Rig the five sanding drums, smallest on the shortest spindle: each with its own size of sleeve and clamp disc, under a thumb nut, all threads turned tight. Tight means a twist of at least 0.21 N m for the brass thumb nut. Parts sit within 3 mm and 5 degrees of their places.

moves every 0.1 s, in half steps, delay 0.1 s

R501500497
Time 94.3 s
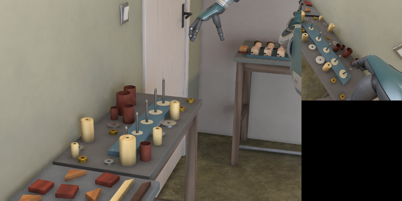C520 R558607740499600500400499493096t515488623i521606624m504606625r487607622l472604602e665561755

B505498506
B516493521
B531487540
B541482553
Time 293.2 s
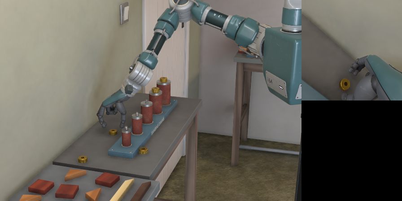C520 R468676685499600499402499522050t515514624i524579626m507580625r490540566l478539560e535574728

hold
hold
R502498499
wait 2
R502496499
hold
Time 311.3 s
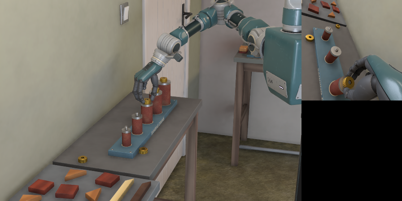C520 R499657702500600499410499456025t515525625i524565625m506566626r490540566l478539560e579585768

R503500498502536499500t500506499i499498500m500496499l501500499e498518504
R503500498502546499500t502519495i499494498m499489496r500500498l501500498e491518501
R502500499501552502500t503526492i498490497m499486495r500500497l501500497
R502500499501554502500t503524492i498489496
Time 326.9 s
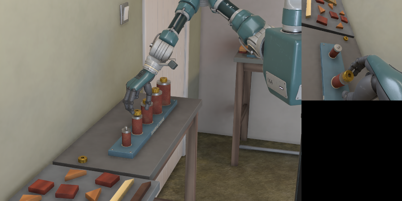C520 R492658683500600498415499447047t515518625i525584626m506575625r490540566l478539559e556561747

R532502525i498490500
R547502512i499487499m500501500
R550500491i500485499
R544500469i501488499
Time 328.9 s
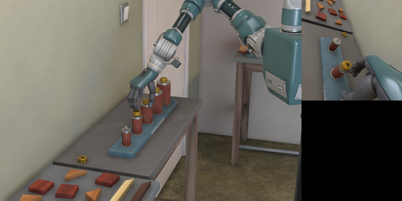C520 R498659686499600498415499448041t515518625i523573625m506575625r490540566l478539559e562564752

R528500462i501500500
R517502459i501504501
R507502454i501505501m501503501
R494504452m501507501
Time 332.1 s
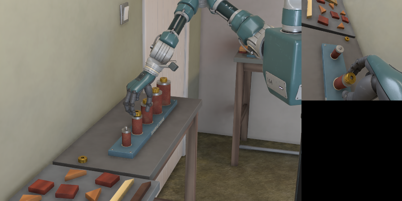C520 R492659680500600498415499447048t515518625i525582626m507579625r490540566l478539559e555562746

R510500532i499492499e517490509
R523500523i499490499
R534500514i499489499
R535500507i500489499
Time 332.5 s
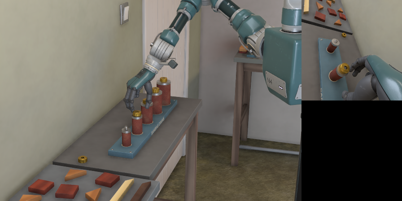C520 R494659686500600499415499448044t515518625i523578625m507576625r490540566l478539559e560562750

R511500507i501492499
R479500508i501499500
R457502491i500503501
R458502465i500505501
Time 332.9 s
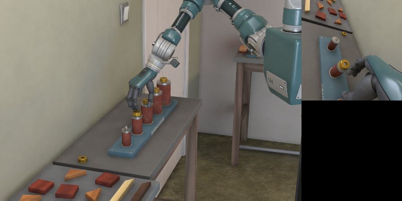C520 R492659687500600499415499447041t515518625i524572625m507576625r490540566l478539559e558560747

R489500455
R520498464
R526498493
R517498516
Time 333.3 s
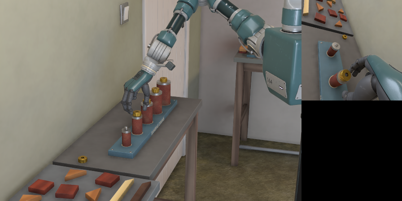C520 R492659682500600499415499447046t515518625i524582626m507576625r490540566l478539559e555562746

R516500526i500494500
R523500523i500491499
R533500515i500489499
R536502509i500487499
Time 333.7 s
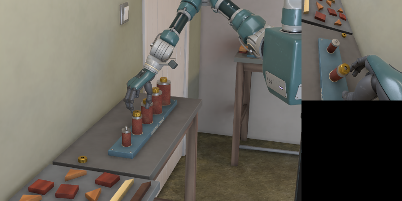C520 R494659686499600499415499448045t515518625i523580626m507576625r490540566l478539559e560562750

R512500509i501489499
R482500509i501494499
R457500491i500502500
R458502465i500505501
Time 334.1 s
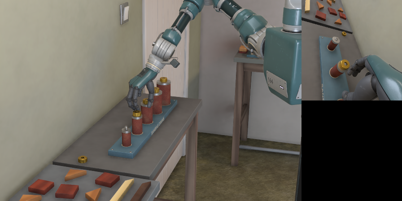C520 R492659687500600499415499447040t515518625i524570624m507576625r490540566l478539559e558560747

R488500456i500505501
R519498465
R526498493
R517498516
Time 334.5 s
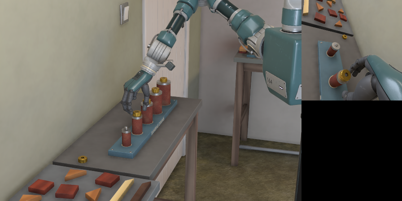C520 R491659681500600499415499447045t515518625i523580626m507576625r490540566l478539559e555562746

R516500526
R516500523i500491499
R507500519i500490499
R492500510i500489499e493482481
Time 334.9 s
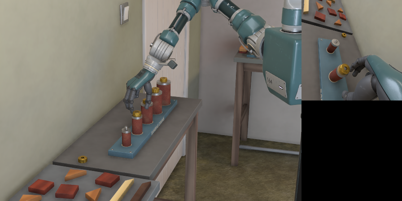C520 R493659686500600499415499448044t515518625i524578625m507576625r490540566l478539559e558562748

R479500489i500492499
R479502469i500500501
R497502448i500503501
R515498440
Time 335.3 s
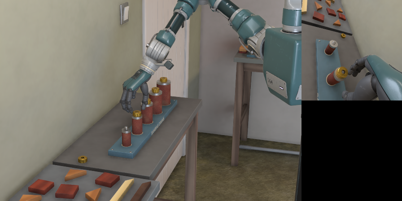C520 R489660681500600499415499447042t515518625i524573626m507576625r490540566l478539559e553561743

R518496456i500502500
hold
hold
R502500499
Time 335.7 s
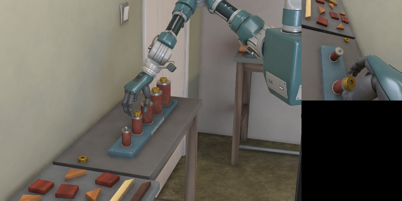C520 R491659676500600499415499447043t515518625i524575626m507576625r490540566l478539559e552562743

Rt500504500i500496500m500497500
R500500500t500506500i500494500m500495500
R497500502500502500500i500494500m500495500
Rt500505500i500494500m500495500
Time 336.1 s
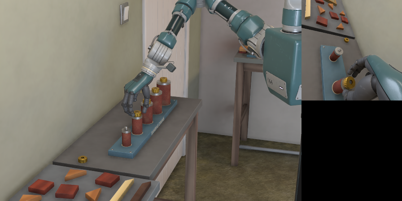C520 R490659676500600499415499448033t515523625i524570626m507572625r490540566l478539559e551562743

R502498499500500500500t500505500i500494500m500495500
R503498498t500505500i500494500m500495500
Rt499505500i500494500m500495500
R503500498500508500500t499500500i500499500m500494500
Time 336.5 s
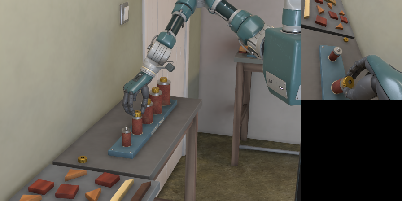C520 R490659676500600499415499448025t515526625i524565626m507566626r490540566l478539559e551562742

R503500498500522500500t500509497i499494498m499497498
R504502500502552499500t502522493i498489496m499492496r500500497l501501498
R503500501502580499500t504533487i497483494m499486493
R500498500501596502500t504526491i498486495m500488495r500500497l501501497
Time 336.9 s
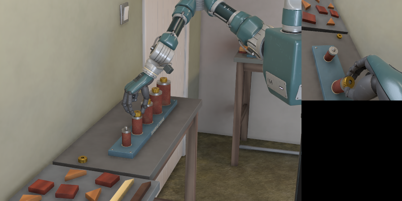C520 R490659676500600499401500487021t514529624i524565626m506565625r490540564l479540557e549567743

R500498500501596502500t504526491i498484495r500500497
R500498500503582501500t505529488i497483494m499487494r500500497l500500498
R501498502502566499500t505533487i497482494m499485494r500500497l500500498
R501498502500556500500t505530488i497484494m499487494r500500497l500500498
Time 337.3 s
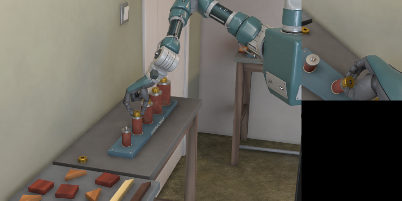C520 R490659676500600499407500536021t514529624i524564625m506565625r490540561l479540555e541565731

R502498503500554500500t506533486i497482493m500486494l500501498
R503498501502554499500r500501497l500501498
R503498501502556499500l500501498
R503498501502554499500l500501498
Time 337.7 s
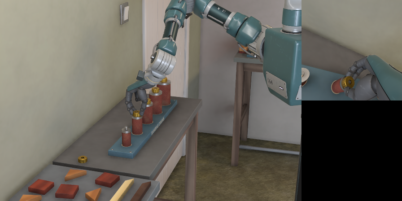C520 R490660676500600498427501569020t514529624i525563625m506564625r490541558l478541552e536564722

R504498502502554499500t506530488i496484494m500488495r500501499
R504498502500554500500t506533486i496482493m499487494
R504498502500554500500r499501499
R504498502500548500500r499501499
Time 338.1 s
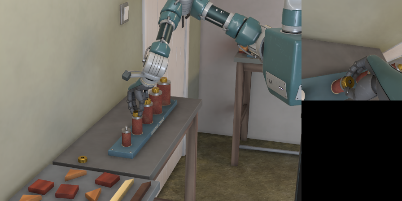C520 R490660676499600498458501591020t514529624i526563625m506564624r490542557l478542551e532565715

R504498502502540499500e486520488
R504498502502524499500
R504498502499510498500
Rt509533486r500501500
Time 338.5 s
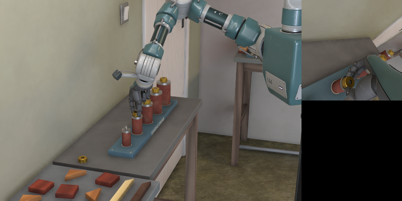C520 R490660676500600499476501597020t513529624i526563625m505564624r490542556l478542551e530568713

hold
R503498498
hold
hold
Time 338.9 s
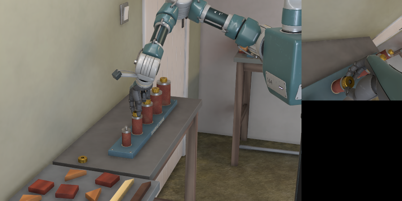C520 R490660676500600499476501597020t514529624i526563625m505564624r490543556l478542551e530568713

R503498501
R503498498500500500500t509533486i495481493
hold
hold
hold
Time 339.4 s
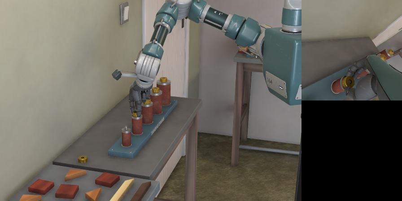C520 R490660676500600499476501597020t514529624i526564626m505564624r490543556l478542551e530568713

R502498499500498500500t509531488m500487495
R503498501500488500500t504516495i497491497m500494498
R504498502500476500500t499500500i500501500m500500501
R504498502500476500500t500499500m500501500
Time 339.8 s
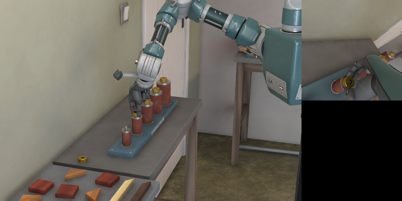C520 R490660676500600499467501595022t515528624i525565626m505565625r490543556l478542551e531567714

R504498502500474500500t499499500i500501500m500502500
R501500502500448500500t499499499i500502499m500503499
R500498500498414501500t499498500i500503500m500504500
R502498499498394501500t500493499i500508499m500508500r500498504l500500502e541500583
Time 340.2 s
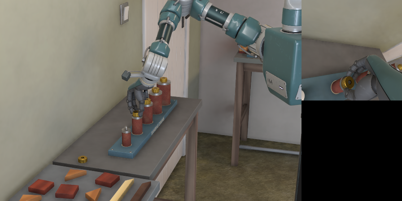C520 R490659676500600498428501570029t514524624i526568625m505568625r490543556l478542551e534565721

R503498498498388501500t500493500i499507500m501506501r500499504l501498505
R502500496499388503500t501496500m501503501r500497504l500499503
R502498496499390503500i499501500r500499505l501498505
R502498496498392501500t500501500r500499505
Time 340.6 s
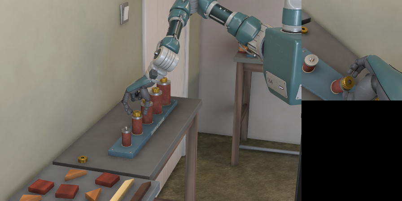C520 R490659676500600499400500509040t515519624i524574625m506573626r490540561l478540555e545567739

R502498496498398501500t500501500l501499504
R501498497498430501500t500501500r500500502l500500502
Rr500500501
R501498497498494501500r500500501
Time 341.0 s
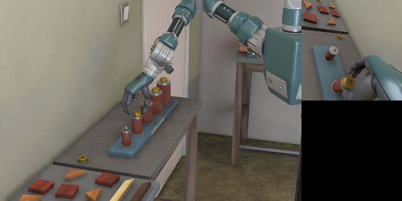C520 R490659676500600499409500460038t515520624i524573625m506573626r490540565l478539559e551567746

hold
hold
hold
hold
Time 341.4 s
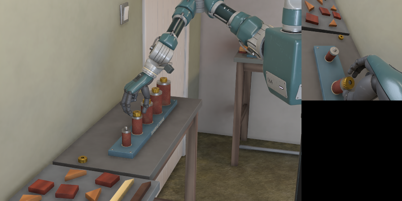C520 R490659676500600498409499459038t515520624i524573625m506573626r490540566l478539559e551568746

Rt500504500i499496500m500495499
R502498499500502500500t500505500
Ri500496500m500495500
R503498498501500502500t500504500i500496500m500496500
Rt500504500i500496500m500496500
R503500498500498500500t500504500i500496500m500495500
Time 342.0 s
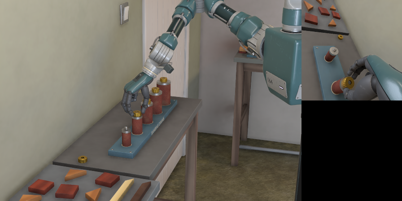C520 R490659676499600499408499460026t515526624i524567625m506567625r490540566l478539559e551568746

R502500499t500499500i500496500m501500500
R502500499500502500500i500496500m500501500
R503500498500508500500t500502499i500501500m500498499
R503500498502516499500t501516496i499496498m499492497r500500499l501500499
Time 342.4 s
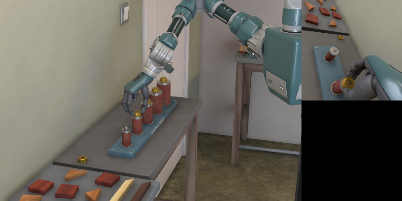C520 R490659676500600498408499460026t515524624i524564625m507567626r490540566l478539559e551568746

R503498501502528499500t502525493i498490497m499487496r500500497l501500497
R502498499500540500500t502524492i498488496m499487495
R502498499501546502500r500500497
R500498500501546502500t505526491i498488496m500486494r500500497l500500498
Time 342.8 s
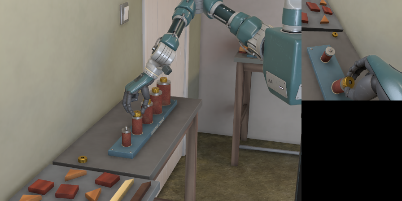C520 R490659676500600498402500481021t512528624i524564625m506565625r490540563l479539557e548569744

R501498502500546500500t507529489i498487495m500484493l500500498
R501498502500548500500t509532487i498486495m499483492r500500497l500501498
R501498502502548499500r500501497l501501498
R501498502502544499500t510532487l500501498
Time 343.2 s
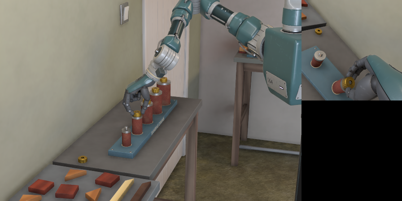C520 R490659676499600498401500514020t510529624i525563624m506565625r490540560l479540554e543567737

R501498502502528499500t512532487r500501497l500501498
hold
R502498503500504500500
Rt514532487r500501499l500501499
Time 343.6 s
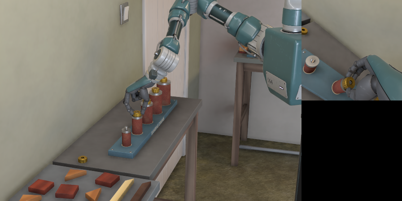C520 R490659676500600498404500529020t509529623i525562624m505565625r490541557l478541552e542567734

hold
R502498499500500500500
Rt514532487i496486495r499501499
hold
Rt515532486r500501499
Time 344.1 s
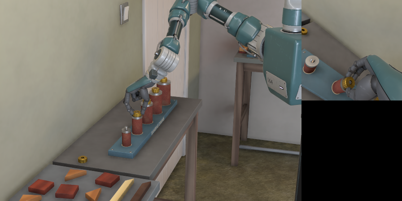C520 R490659676499600498404500529020t510529624i525562624m505565625r490542556l478542551e542567735

R502498499500500500500
hold
hold
Rt515532486i496485494
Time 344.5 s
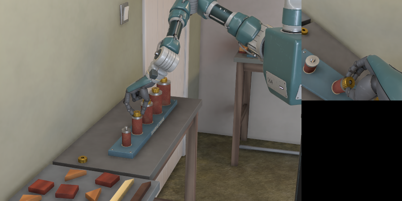C520 R490659676499600498404500528020t511529623i525563625m505565625r490543556l478542551e542567735

R502498499500500500500
hold
hold
Rt516533486
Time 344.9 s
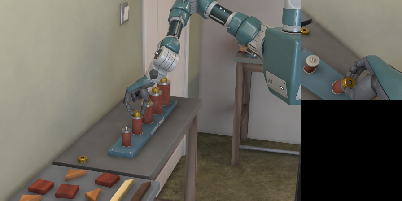C520 R490659676500600498404500527020t512529624i524563625m505565625r490543556l478542551e542567735

hold
R502498499500498500500t509519494i498491497m501490496
R503498501503488501500t500502500i500499500m500499500
R501498502503480501500t499499500i500501500m500501500
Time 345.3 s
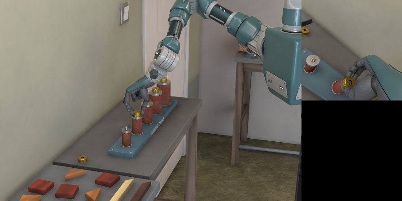C520 R490659676500600498403500525021t513528624i525563625m505565625r490543556l478542551e542567736

R503498501500480500500t499499500i500501500m499502500
R503500501500474500500t499499500i500502500m500502500
R502500499500454500500t499499499i500502500m500503500
R502498499500436500500t501493500i499508500m500507500r500498502l500499501
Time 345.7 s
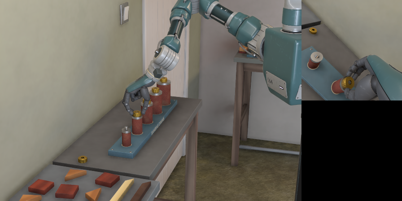C520 R490659676500600499400500507026t512525624i525566625m505567625r490543556l478542551e546568740

R503498498498428501500t502493500m501506500r500498506l501498505
R503498498498440501500t503495500r500499505l500499503
R503498498500466500500t502499500r500499503l501498505
Rt501501500m501500500r500500505l500499504
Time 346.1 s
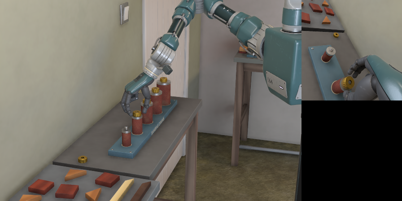C520 R490659676500600499407500462039t514519624i524573625m506573625r490541561l478540555e551568746

hold
Rr500500504
Rl501500501
hold
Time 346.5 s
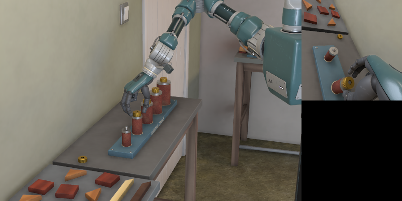C520 R490659676500600499408500462038t515520624i524573625m506573625r490540566l479539559e551568746

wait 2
Rt500504500i500496500m500495500
R502500499500502500500
Rt500504500m500495500
R503498498501500502500t500504500i500496500m500495500
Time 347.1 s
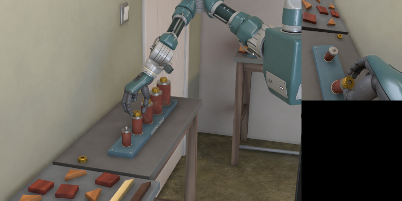C520 R490659676500600499407500463031t515524624i524570625m506568625r490540566l479539559e551568746

R503498498i500496500m500495500
Rt500503500m500495500
Rt500504500i500496500m500500499
Rt500499500i500496500
R504500500500506500500t500505499i499499500m500496499
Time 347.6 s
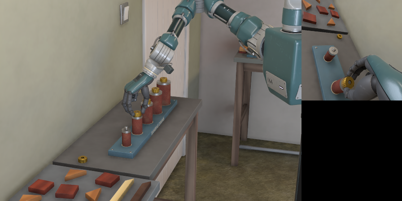C520 R490659676500600499407499462025t515526624i524566625m506566625r490540566l479539559e551568746

R502500499500516500500t502517496i498494498m499489497r500500498l500500498
R502500499500528500500t502524492i498490496m499486495r500500497
R502498499500534500500l500500497
R503498501500538500500t505526491i499489496m500486494r500500497
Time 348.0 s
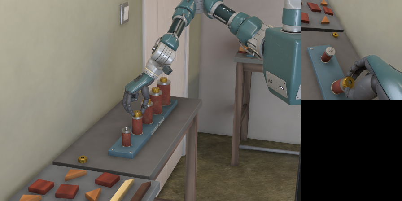C520 R490659676500600499402500478022t512528624i524564625m506565625r490540563l479539557e549569745

R503498501500540500500t507528489i498488496m500484493r500500497l501501498
R503498501500542500500t508531488i498486496m499482492l501501498
R502498499500538500500t509531488r500500497l500501498
R502498499502524499500i497486495l500500498
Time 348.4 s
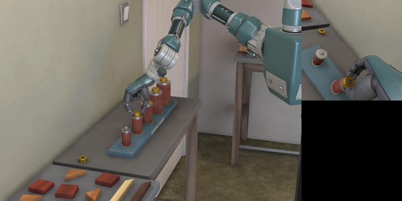C520 R490659676500600498400500505020t509529623i525564625m506564625r491540560l479540554e546568740

Rt512531487r499500497l500500498
hold
Rt513531487r500501498l500501498
R502498499501504502500
